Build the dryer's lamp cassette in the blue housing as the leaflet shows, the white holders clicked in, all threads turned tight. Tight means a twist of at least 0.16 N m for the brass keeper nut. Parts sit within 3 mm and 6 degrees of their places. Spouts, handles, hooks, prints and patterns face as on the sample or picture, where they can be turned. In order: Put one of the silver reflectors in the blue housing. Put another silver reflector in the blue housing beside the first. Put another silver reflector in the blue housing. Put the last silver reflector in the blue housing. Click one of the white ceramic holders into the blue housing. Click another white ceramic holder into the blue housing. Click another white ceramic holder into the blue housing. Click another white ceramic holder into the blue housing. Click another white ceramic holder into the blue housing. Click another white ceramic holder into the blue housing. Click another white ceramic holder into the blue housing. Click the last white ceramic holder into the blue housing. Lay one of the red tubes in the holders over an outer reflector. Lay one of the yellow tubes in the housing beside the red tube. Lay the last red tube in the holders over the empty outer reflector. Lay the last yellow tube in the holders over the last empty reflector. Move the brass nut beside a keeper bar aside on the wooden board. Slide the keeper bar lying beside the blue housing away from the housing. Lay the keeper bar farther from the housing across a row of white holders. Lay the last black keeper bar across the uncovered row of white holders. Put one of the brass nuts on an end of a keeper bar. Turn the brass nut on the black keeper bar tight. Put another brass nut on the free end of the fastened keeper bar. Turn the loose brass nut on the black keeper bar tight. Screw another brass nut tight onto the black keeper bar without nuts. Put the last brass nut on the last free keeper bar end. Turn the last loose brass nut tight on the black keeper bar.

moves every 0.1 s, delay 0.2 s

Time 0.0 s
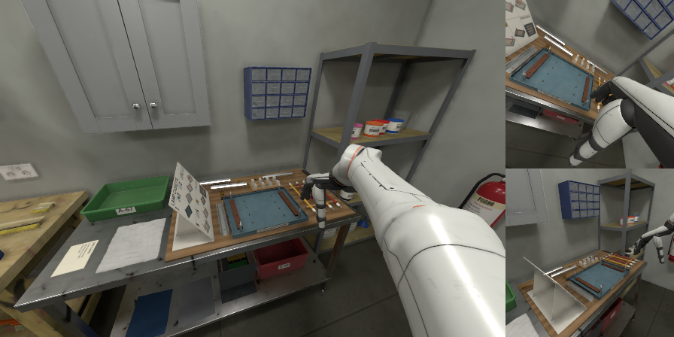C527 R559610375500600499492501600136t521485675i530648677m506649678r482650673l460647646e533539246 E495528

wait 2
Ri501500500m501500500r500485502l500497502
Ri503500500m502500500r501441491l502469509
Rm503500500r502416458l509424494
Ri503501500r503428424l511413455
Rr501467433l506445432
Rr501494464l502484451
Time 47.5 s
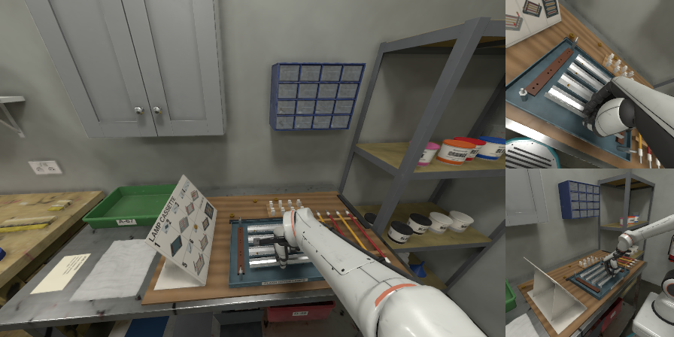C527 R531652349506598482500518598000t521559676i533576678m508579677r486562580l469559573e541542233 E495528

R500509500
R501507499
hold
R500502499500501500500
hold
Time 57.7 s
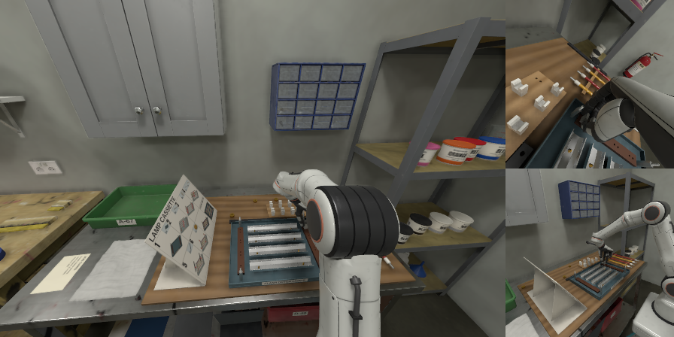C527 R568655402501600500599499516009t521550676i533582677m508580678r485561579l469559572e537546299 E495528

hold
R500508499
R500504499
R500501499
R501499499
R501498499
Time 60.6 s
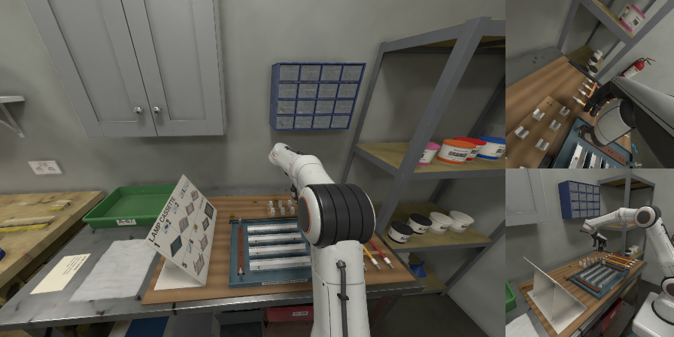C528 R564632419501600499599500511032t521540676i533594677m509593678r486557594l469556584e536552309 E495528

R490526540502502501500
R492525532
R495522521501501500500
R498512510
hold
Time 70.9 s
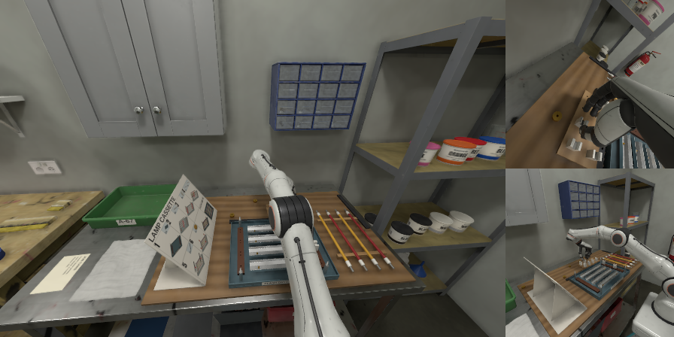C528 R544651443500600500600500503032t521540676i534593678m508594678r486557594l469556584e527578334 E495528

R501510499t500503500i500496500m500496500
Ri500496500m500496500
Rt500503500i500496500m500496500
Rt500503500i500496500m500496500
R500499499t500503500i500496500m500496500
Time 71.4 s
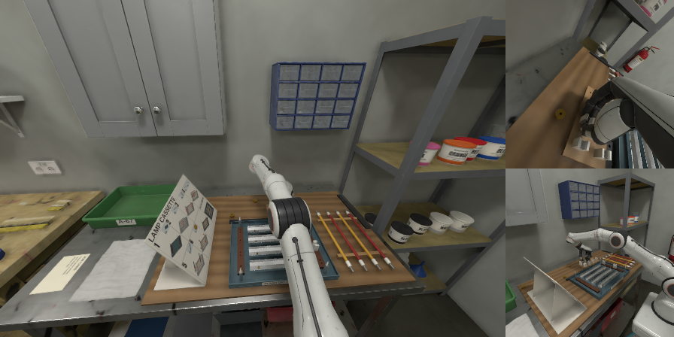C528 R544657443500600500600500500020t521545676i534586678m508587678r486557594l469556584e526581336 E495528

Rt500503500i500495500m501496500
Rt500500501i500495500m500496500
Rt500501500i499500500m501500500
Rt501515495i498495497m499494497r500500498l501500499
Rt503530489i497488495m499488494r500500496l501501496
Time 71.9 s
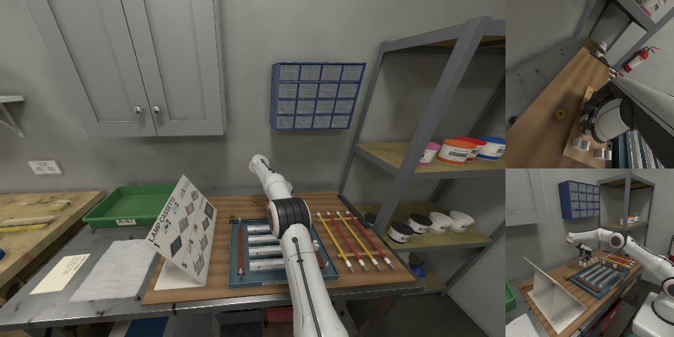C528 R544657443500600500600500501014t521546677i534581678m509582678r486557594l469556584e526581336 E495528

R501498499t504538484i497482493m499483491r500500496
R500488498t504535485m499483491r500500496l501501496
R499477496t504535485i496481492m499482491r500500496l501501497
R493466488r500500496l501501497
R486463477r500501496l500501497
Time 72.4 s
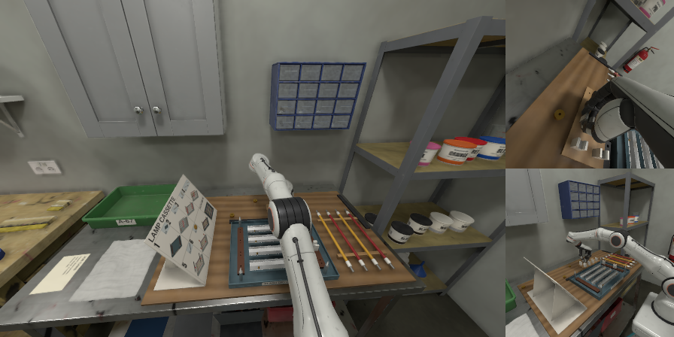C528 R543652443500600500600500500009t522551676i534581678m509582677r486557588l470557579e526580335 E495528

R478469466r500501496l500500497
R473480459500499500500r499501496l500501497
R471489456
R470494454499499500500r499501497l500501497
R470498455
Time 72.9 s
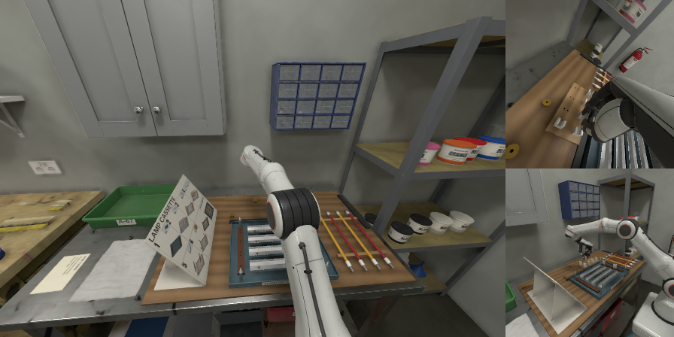C528 R531639425500600502600500502009t522551676i533582678m510582677r486558582l470559574e523561318 E495528

R470501454
R470503454499499501500r500502499
R470503455
R470504453
R471505455498499500500r500502499
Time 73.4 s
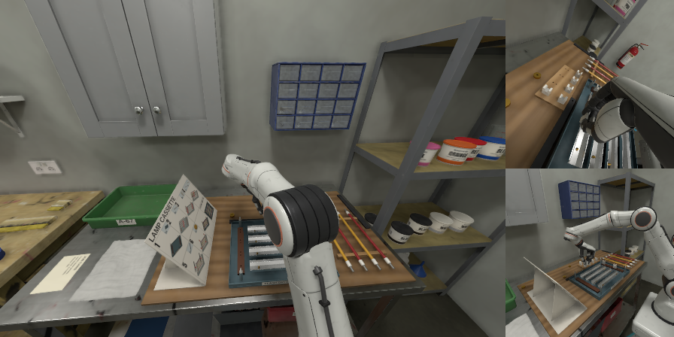C528 R516639403500600502600500504009t522551676i533582678m510582677r486559580l469559572e521551304 E495528

R470505454
R470505454
R470508455499499501500
R472513458
R479518468
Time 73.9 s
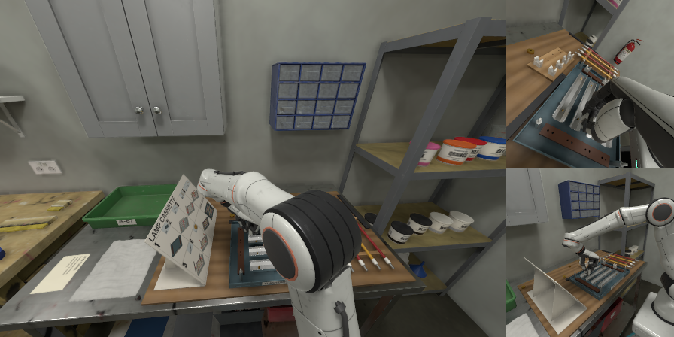C528 R499642378500600502600500505009t522551676i533582678m510582677r486561579l469559572e520545290 E495528

R487520479
R494513490
hold
hold
hold
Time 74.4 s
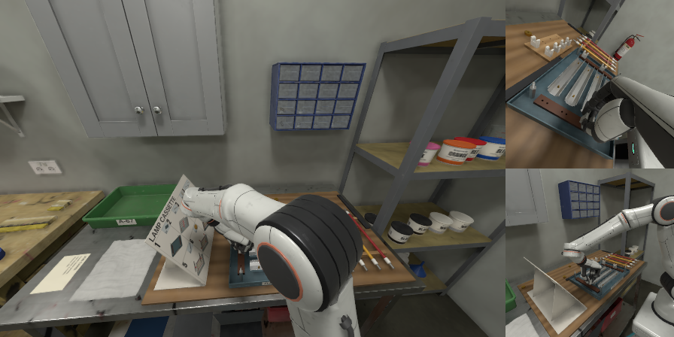C528 R491650366500600502600500506009t522551676i533582678m510582677r486561579l469559572e518544285 E495528

hold
hold
R502500499
hold
R502499500
hold
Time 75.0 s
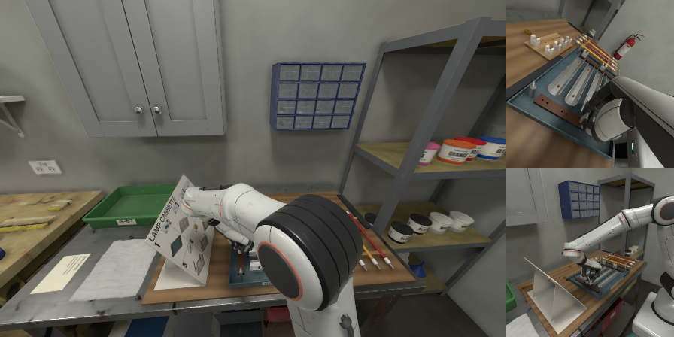C528 R491650366499600501600501506009t522551676i533582678m510582677r486561579l469559572e518544285 E495528

Ri498481493m498481491
hold
R501501499500499500500
R502503499i496483493m497481490
R502505499499499500500
R502507499
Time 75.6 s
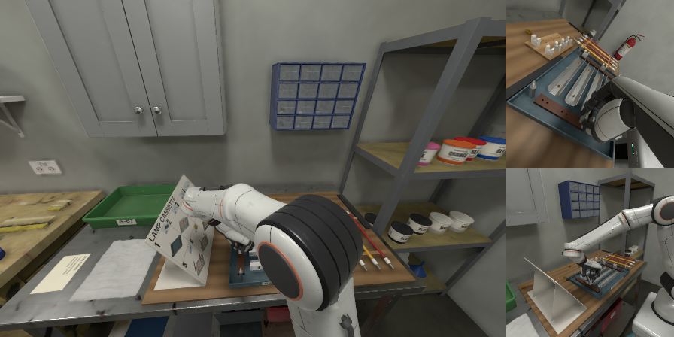C528 R491651366499600501600501507009t522551676i535581678m510582678r486561579l469559572e518544285 E495528

R501505500
R501503499
hold
hold
R501505499
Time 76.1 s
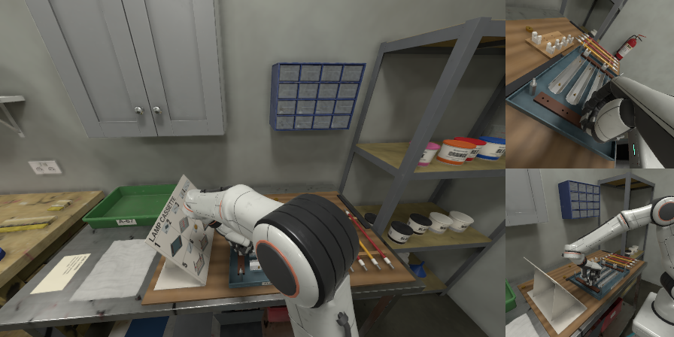C527 R491653366499600500600501507009t521551676i534581678m507581677r486561579l469559572e518544286 E495528

R501509499
R501512499
R501513499
R502511499t505536485i496482493m500483492
hold
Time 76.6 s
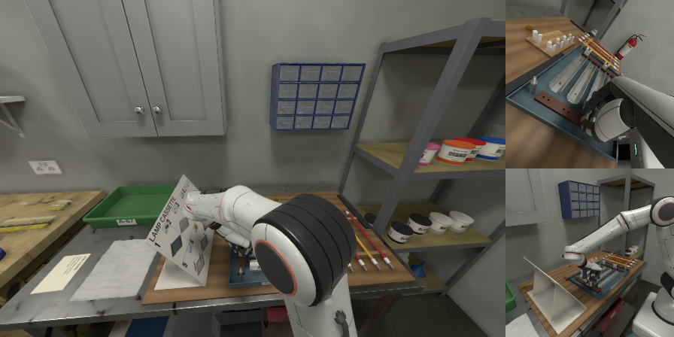C527 R491654366499600501600501507009t521550676i534580677m507581677r486561579l469559572e517544287 E495528

hold
R502507500
R502504500
R502501499
R502498499
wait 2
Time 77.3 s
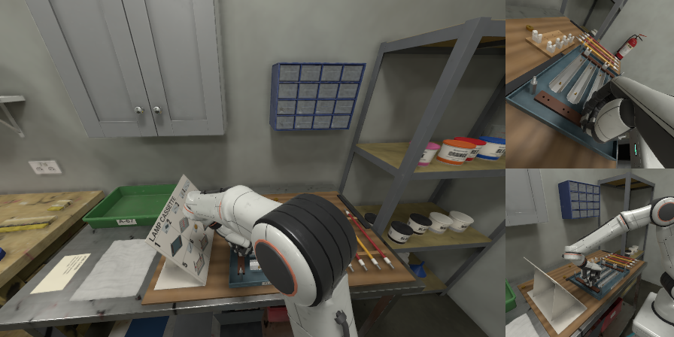C527 R491654366499600500600501507009t521550676i533580677m508581677r486561579l469559572e518544287 E495528

Rt503528490i497486495m500487494
R501499500t501510497i499495498m500496498
Rt500499500i500501500m500501500
R501500500t500499500i500501500
Rt500499500i500502500m500502500
Rt500498500i500502500m500502500
Rt500495500i500506500m500506500r500499502l500499502
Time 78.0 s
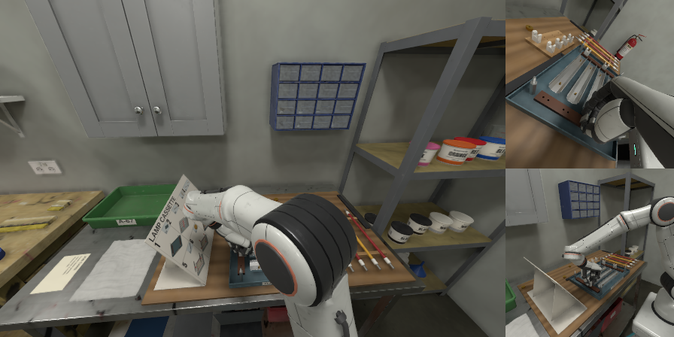C527 R491654366499600500600501507014t520547676i533582678m508583677r486561579l469559572e517544287 E495528

Rt501495500i500506500
R501499499t501497500m501504500r500497508l501497507
R501497499t501498500i500504500m501504500r500498506l501498505
R501485500t500497500i500505500m501505500r500496506l501497505
R503474503r500497505l501498504
R511472518r500498504
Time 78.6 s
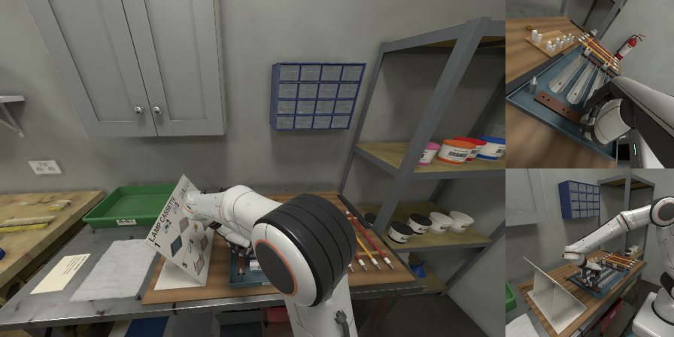C528 R491654366499600500600501507026t521542676i533589678m509589677r486558586l469556578e518544286 E495528

R519477534r500500503l501500503
R524487543r500501502
R526494547r500501502l500501502
R526498548501500499500
R526499548r499501502
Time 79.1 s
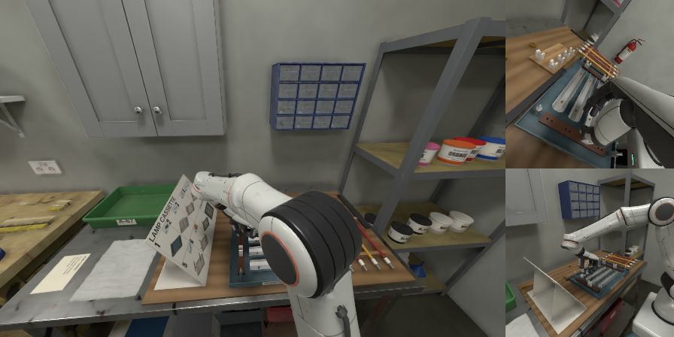C528 R499642381499600499600501507033t521539676i533594678m509593677r486556592l470554583e519546293 E495528

R526500548l500501501
R526500547
R526500547
R526500547
R525500548
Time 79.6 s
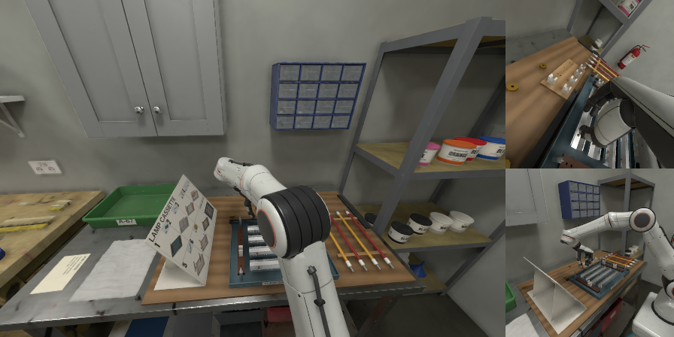C528 R512642405500600499600500507033t521539676i533594678m509593677r486557594l469556585e519553306 E495528

R525501548
R525504547
R524508544
R519515534
R512519523
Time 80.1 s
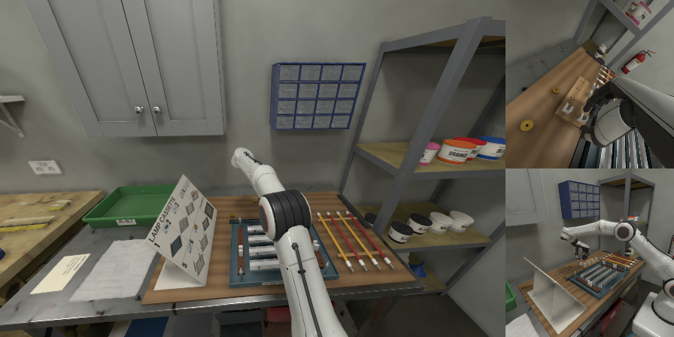C528 R525643431500600498600500507033t521539676i533594678m509593677r486557594l469556585e520569325 E495528

R506512510
hold
hold
hold
R500500500
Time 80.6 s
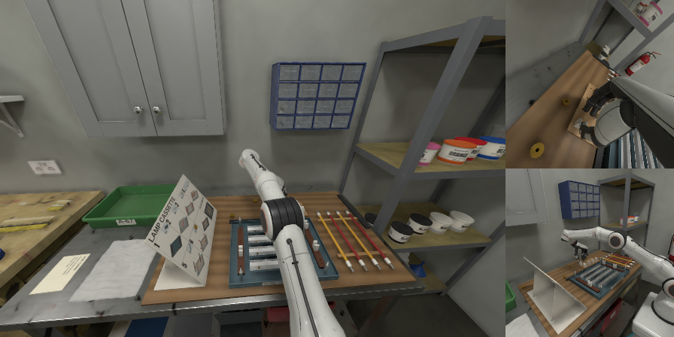C528 R531649442500600499600500507033t521539676i533594678m509593677r486557594l469556585e521580334 E495528

hold
R499504499t500504500i500496500m500496500
R498511498
R498516499i500496500m500496500
R499518499t500503500i500496500m500496500
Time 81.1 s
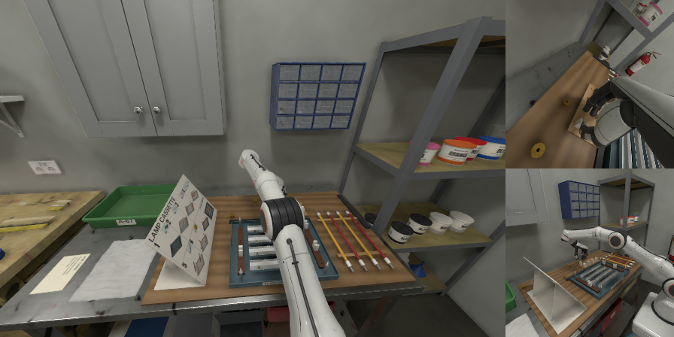C528 R530651442500600500600500507029t521541676i533592678m509591677r486557594l469556585e521580334 E495528

R500513499i500496500m500496500
R501505499t500503500i500496500m500496500
Rt500503500i500496500m500496500
Rt500503500i500496500m500496500
Rt500503500i500496500m500496500
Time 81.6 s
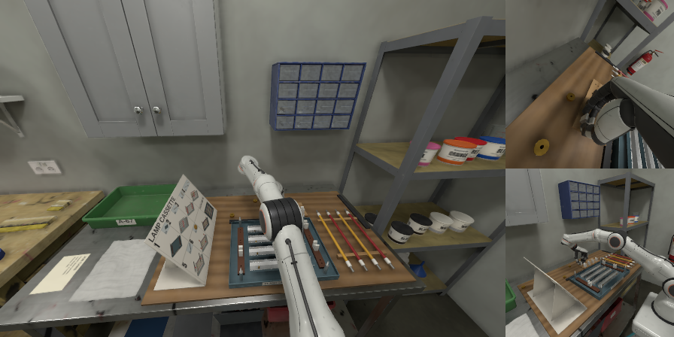C528 R530657442500600500600500507019t521545676i533586678m509586677r486557594l469556585e521581334 E495528

Rt500503500i500496500m500496500
Rt500499500i501500500m499500500
Rt501514496i499494498m499495497r500500498l501500498
Rt503528490i497488495m499488494r500500496l501500496
Rt504538484i496482492m499483491r500500496l501501496
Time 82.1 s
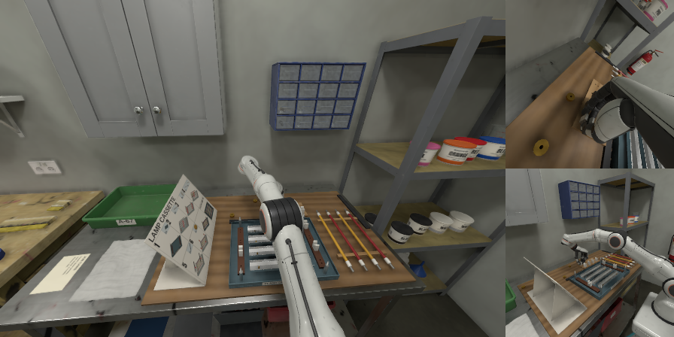C528 R530657442500600500600500507013t521548676i534582678m509582678r486557594l470556585e521581334 E495528

Rr500500496l501501496
R500494499i497481492m499482491r500500496l501501496
R500484499i497481493r500501496
R500471496t504535486r500501496l500501497
R499460491r500501496l500501497
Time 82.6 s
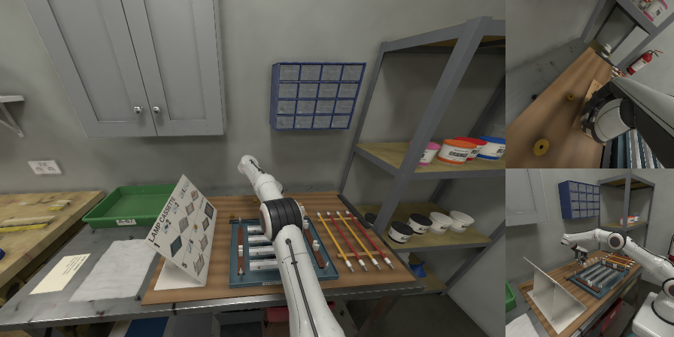C528 R530656442500600500600500507009t521551675i533582677m509581677r486557587l470557579e521581334 E495528

R497458480
R495467467500500500500t504535485r500501496l500501497
R492478458
R489490453500499500500
R485499452r499502498l500501498
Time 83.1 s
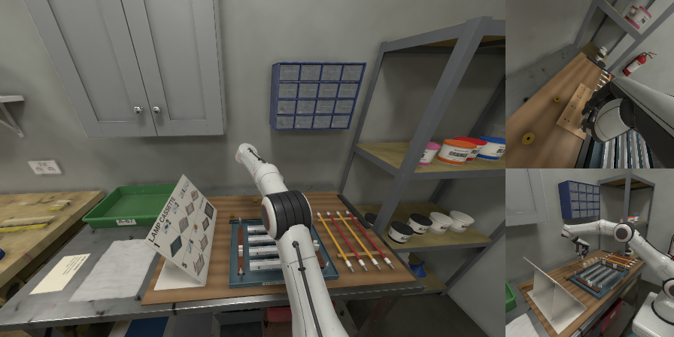C528 R527636429500600501600500507009t521551676i533581678m509581677r486559581l469559574e522564321 E495528

R480502453
R472502459
R464503465499500500500
R459503471
R455504476499499500500
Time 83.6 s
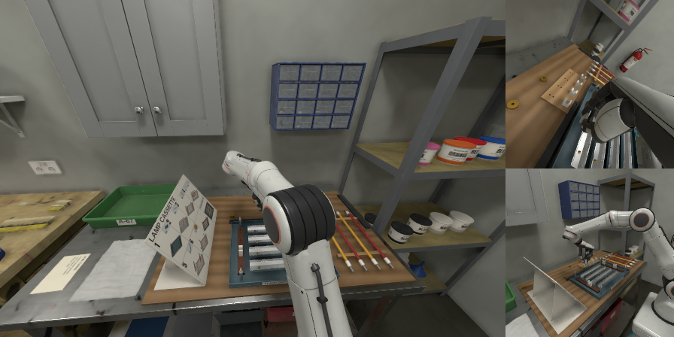C528 R516637408500600502600500508009t521551676i533581678m509581677r485560580l469560572e521552306 E495528

R455509481
R457519484
R467525488
R482527494
R493521497
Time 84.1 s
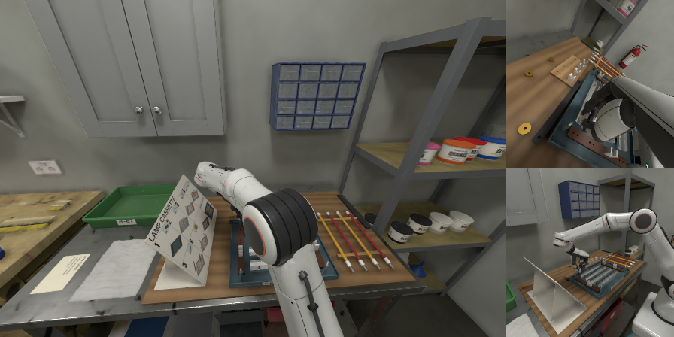C528 R492643397501600502600499509009t521551676i533581678m509581677r485560580l469560572e513552302 E495528

R499510498
hold
hold
R501499500
R500502500
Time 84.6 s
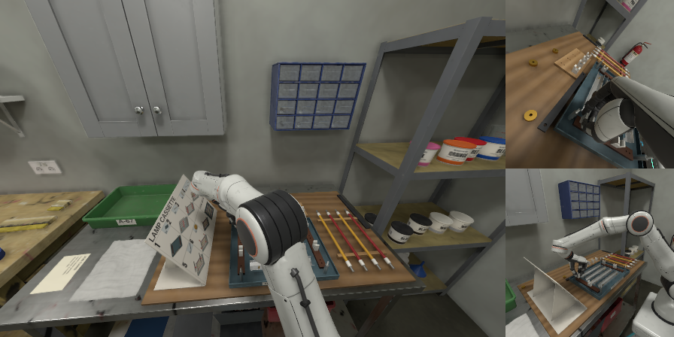C528 R489650396500600502600500509009t521551676i533581678m509581677r485560580l469560572e510554304 E495528

R500507499500499499500
R501508498
R501505499
R501505499
hold
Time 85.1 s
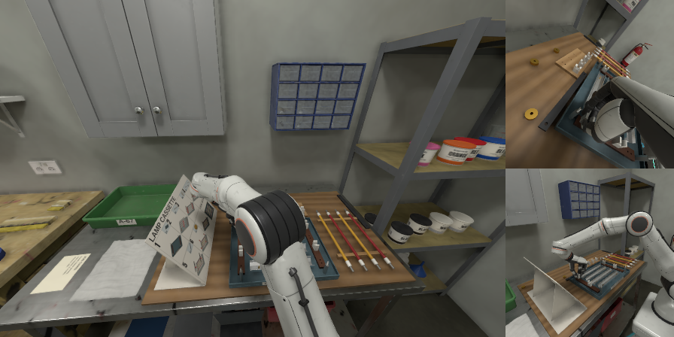C527 R488652396501600502599499510009t521551675i533581678m509581677r485560580l469560572e509555305 E495528

hold
R501499499
R502494499500500501500
R502494499
hold
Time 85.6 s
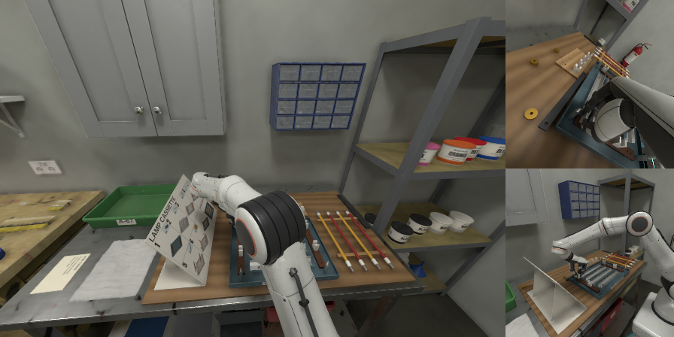C528 R488652396501600502599499510009t521551676i533581678m509581677r485560580l469560572e509555304 E495528

R501498499
hold
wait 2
R501505499500500499500
R500510499499500499500
R500507500
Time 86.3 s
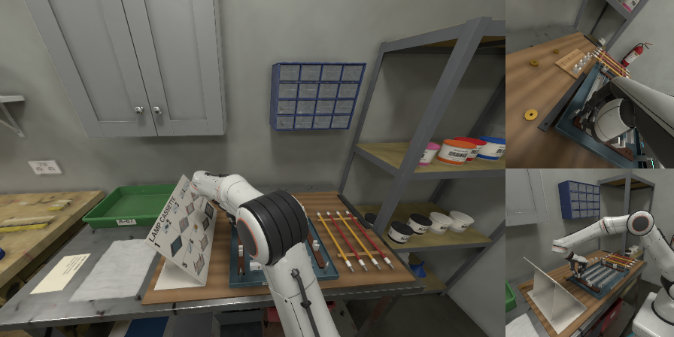C528 R489651396500600502599500510009t521551675i533581678m509581677r485560580l469560572e510554304 E495528

hold
R501501499t504534486i496480492m499482492r500501499
hold
R500502499
R500505499
R500509499
